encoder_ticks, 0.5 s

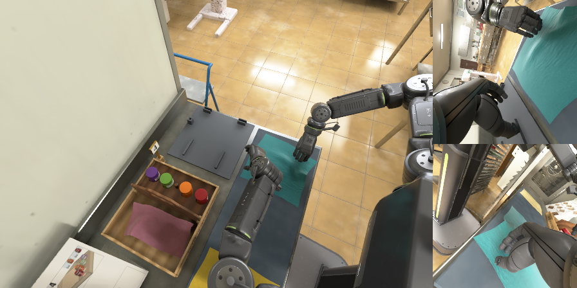R joints 62 89 -90 115 119 -57 -87, 327 -318 18, 0 0 -100, -9 100 0, 13, tips 13 27 104, 17 52 105, 3 54 106, -11 53 103, -23 54 92. L joints 85 11 -96 98 48 -48 9, 503 -142 111, 50 2 -87, -9 100 -3, 50, tips 13 -8 104, 18 -70 105, 3 -71 105, -11 -71 102, -23 -73 92. Torso joints 757. Base. Camera 391 239 857, 29 -44 -85, -86 -51 -3
2758,3056,1030,3356,3397,1404,1057,13,13,27,104,17,52,105,3,54,106,-11,53,103,-23,54,92,3010,2172,953,3162,2597,1504,2148,50,13,-8,104,18,-70,105,3,-71,105,-11,-71,102,-23,-73,92,757,0,0,2048

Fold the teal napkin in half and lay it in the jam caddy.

2757,3056,1029,3349,3399,1403,1051,15,12,23,105,17,52,105,3,50,105,-11,53,103,-23,54,92,3010,2171,953,3161,2598,1504,2148,50,13,-8,104,18,-71,105,3,-70,105,-10,-71,102,-23,-73,92,757,0,0,2048
